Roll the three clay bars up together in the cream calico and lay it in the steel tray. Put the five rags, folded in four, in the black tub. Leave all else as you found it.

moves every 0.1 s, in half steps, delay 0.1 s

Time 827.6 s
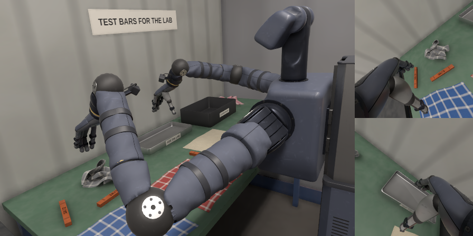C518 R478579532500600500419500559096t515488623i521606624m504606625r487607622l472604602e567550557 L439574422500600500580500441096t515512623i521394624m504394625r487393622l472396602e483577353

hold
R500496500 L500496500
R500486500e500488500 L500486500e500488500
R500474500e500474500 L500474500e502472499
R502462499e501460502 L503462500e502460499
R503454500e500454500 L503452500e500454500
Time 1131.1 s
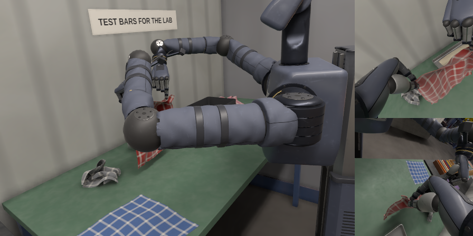C518 R484558517500600500503500400000t515541626i516556627m506545563r490543556l478542551e555515559 L457558479502598522571514431000t514458626i516446626m506455563r490457556l478458551e482544377

hold
hold
hold
hold
hold
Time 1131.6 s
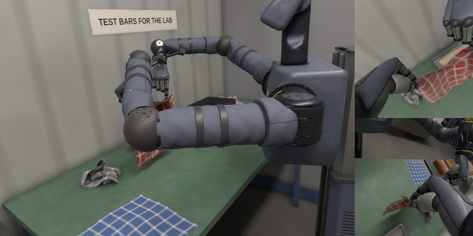C518 R484558517500600500503500400000t515541626i516556627m506545563r490543556l478542551e555515559 L457558479502598522571514431000t514458626i516446626m506455563r490457556l478458551e482544377

hold
hold
hold
hold
hold
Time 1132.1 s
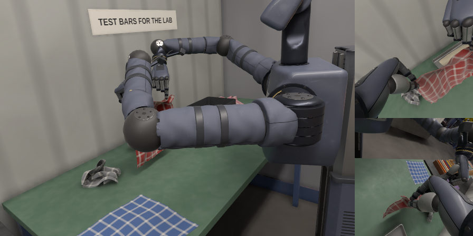C518 R484558517500600500503500400000t515541626i516556627m506545563r490543556l478542551e555515559 L457558479502598522571514431000t514458626i516446626m506455563r490457556l478458551e482544377

hold
hold
hold
hold
hold
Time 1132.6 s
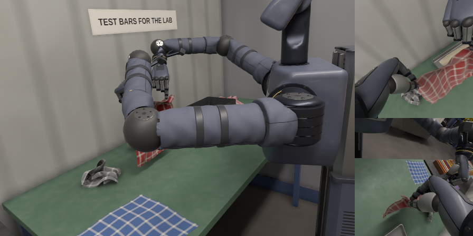C518 R484558517500600500503500400000t515541626i516556627m506545563r490543556l478542551e555515559 L457558479502598522571514431000t514458626i516446626m506455563r490457556l478458551e482544377

hold
hold
hold
hold
hold
hold
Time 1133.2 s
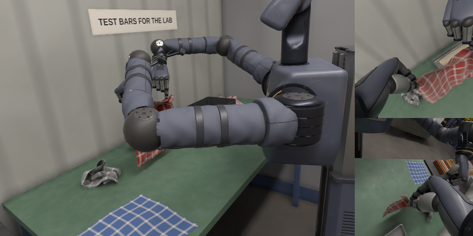C518 R484558517500600500503500400000t515541626i516556627m506545563r490543556l478542551e555515559 L457558479502598522571514431000t514458626i516446626m506455563r490457556l478458551e482544377

hold
hold
hold
hold
hold
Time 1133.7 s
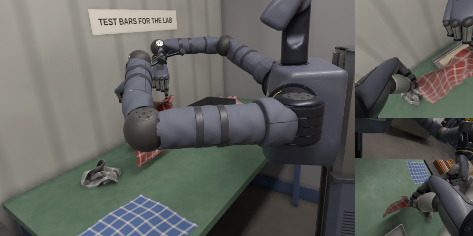C518 R484558517500600500503500400000t515541626i516556627m506545563r490543556l478542551e555515559 L457558479502598522571514431000t514458626i516446626m506455563r490457556l478458551e482544377

hold
hold
hold
hold
hold
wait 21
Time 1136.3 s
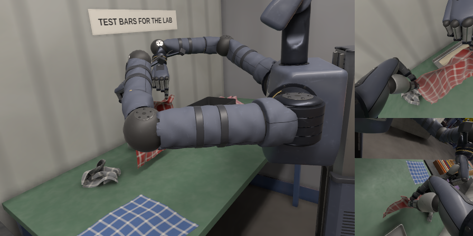C518 R484558517500600500503500400000t515541626i516556627m506545563r490543556l478542551e555515559 L457558479502598522571514431000t514458626i516446626m506455563r490457556l478458551e482544377

hold
hold
hold
hold
hold
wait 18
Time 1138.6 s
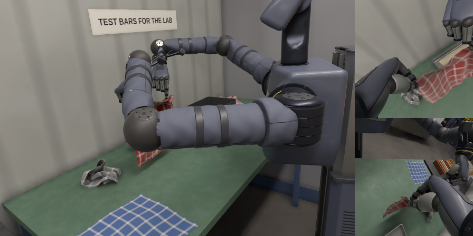C518 R484558517500600500503500400000t515541626i516556627m506545563r490543556l478542551e555515559 L457558479502598522571514431000t514458626i516446626m506455563r490457556l478458551e482544377

hold
R492510509490500500500 L491508504501500502500
R483520518480500500500 L482518509502500503500
R481528522477500500500 L480528513504500502500
R483530518479500498500 L481530512504500502500
R496530505487500500500 L494530502
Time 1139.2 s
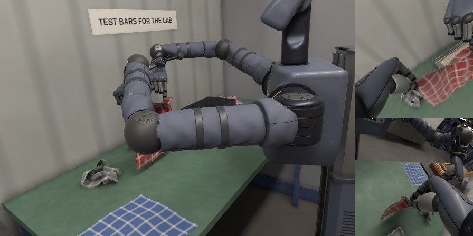C518 R481562519500599488503488401000t515541626i516556627m506545563r490543556l478542551e554520560 L454562481501597523571516431000t514458626i516446626m506455563r490457556l478458551e482546377

R510528493 L508528491
R522528483 L522530483
R529530478503500500500 L530530480
R532532476503500500500 L533532478499500498500
R534532475503500500500 L534534475496500498500
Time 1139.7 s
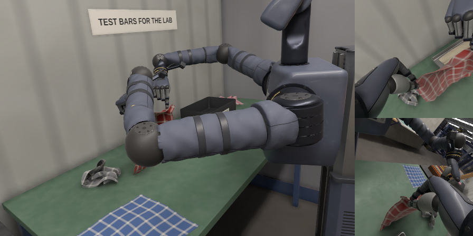C518 R484570517501599484503484401000t515541626i516556627m506545563r490543556l478542551e556525563 L456570479500597524571517431000t514459626i516446626m506455563r490457556l478458551e482552373

R535532474503500500500 L534534475496500498500
R535532474503500500500e522494509 L534532475498500497500
R534534475504500499500e518486504 L532534476496500495500
R532536476506500501500e515492504 L532538476496500495500
R532538476507500500500 L530538477495500494500e506508475
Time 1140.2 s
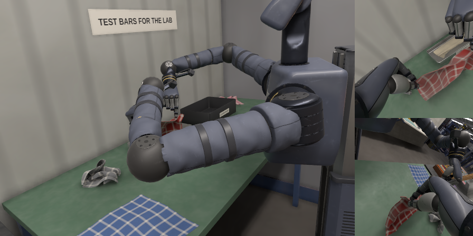C518 R493579510500599487503487401000t515541626i516556627m506545563r490543556l478542551e562524566 L466579472502598522571514431000t514458626i516446626m506455563r490457556l478458551e484556366

R534540475507500500500 L533540478492500493500
R534540475508500501500 L533538478492500493500
R535538476508500501500 L532540479492500493500
R530536477508500501500 L527536480494500495500
R527532480508500501500 L526534481495500494500
